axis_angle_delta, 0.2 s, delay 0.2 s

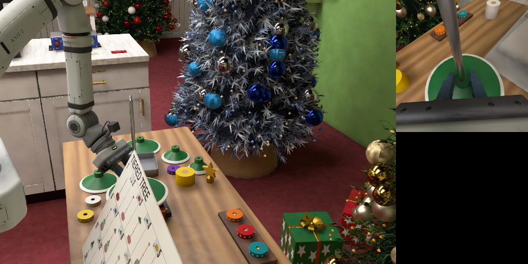R 470 15 830, 40 -66 -64, -86 -52 -1, 29. Camera 83 -911 1429, 49 77 -41, 84 -54 0

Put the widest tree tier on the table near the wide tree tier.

position: 0.1 -0.1 2.9; gripper: 0.0
